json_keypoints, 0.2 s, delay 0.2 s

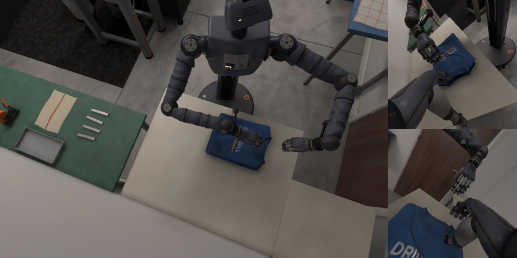R 479 128 958, 12 36 -92, 27 89 38, 50, tips 15 14 124, 21 79 125, 4 79 125, -12 80 121, -28 82 109. L 511 344 1001, 6 16 -98, 20 97 17, 96, tips 15 12 123, 21 -106 124, 4 -106 125, -13 -107 122, -28 -104 102. Base. Camera 758 -100 2196, -26 -9 -96, -6 100 -8
{"right": {"points": [464.8, 84.6, 1068.8, 469.3, 97.1, 944.4, 488.1, 159.4, 971.3], "thumb": [14.7, 14.0, 124.2], "index": [21.3, 79.4, 125.4], "middle": [4.1, 79.3, 125.4], "ring": [-12.1, 79.7, 121.2], "little": [-27.5, 81.9, 109.3]}, "left": {"points": [504.3, 324.0, 1119.2, 522.6, 399.6, 1011.0, 500.0, 287.6, 991.0], "thumb": [15.0, 12.2, 122.8], "index": [21.2, -105.6, 124.3], "middle": [3.9, -106.2, 125.3], "ring": [-12.7, -106.7, 122.0], "little": [-27.6, -104.5, 102.1]}, "base": [0.0, 0.0, 0.000]}

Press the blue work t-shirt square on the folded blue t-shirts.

{"right": {"points": [479.1, 28.2, 1061.6, 483.6, 43.4, 937.6, 502.3, 104.8, 965.6], "thumb": [14.8, 14.2, 124.2], "index": [21.2, 78.9, 126.0], "middle": [4.1, 79.4, 125.5], "ring": [-12.1, 79.4, 121.3], "little": [-27.5, 81.1, 109.1]}, "left": {"points": [483.0, 335.3, 1128.1, 497.2, 409.3, 1018.1, 480.1, 295.9, 1000.8], "thumb": [15.0, 12.7, 123.6], "index": [21.1, -105.6, 124.5], "middle": [3.9, -106.4, 125.3], "ring": [-12.6, -106.8, 121.9], "little": [-27.7, -103.8, 102.6]}}
